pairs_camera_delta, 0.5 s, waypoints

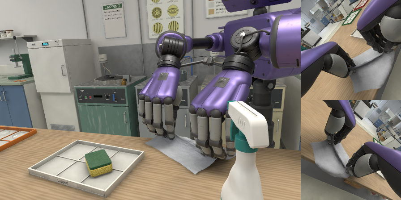R 72 118 797, 7 96 26, -40 26 -88, 0, tips 27 71 218, 38 93 220, 7 87 219, -22 88 213, -48 92 191. L 183 147 659, 7 96 26, 76 -22 61, 0, tips 26 -72 218, 37 -94 220, 7 -89 219, -22 -88 213, -49 -92 191. Camera 373, -7 -96 -26

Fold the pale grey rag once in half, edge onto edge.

R: position x=+0 y=+0 z=+0 grip=+22 thumb thumb_x=-1 thumb_y=-13 thumb_z=-1 index index_x=-1 index_y=+13 index_z=-1 middle middle_x=+0 middle_y=+18 middle_z=+0 ring ring_x=+0 ring_y=+17 ring_z=+0 little little_x=+0 little_y=+16 little_z=+0 | L: position x=+0 y=+0 z=+0 rotation rx=-0.1 ry=+0.0 rz=-0.1 thumb thumb_x=+4 thumb_y=-38 thumb_z=-16 index index_x=-2 index_y=+22 index_z=-9 middle middle_x=+1 middle_y=+10 middle_z=-5 ring ring_x=+0 ring_y=+0 ring_z=+0 little little_x=+0 little_y=+0 little_z=+0
